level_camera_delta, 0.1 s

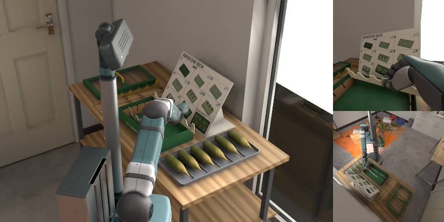R 32 1199 1885, -39 63 67, 83 -7 55, 0, tips 15 40 124, 21 54 124, 4 52 124. Base. Camera 2199, 0 54 84, 100 0 0

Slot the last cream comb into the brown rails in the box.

R471514554500494499500t500511496i500494497m500495497 B500500500
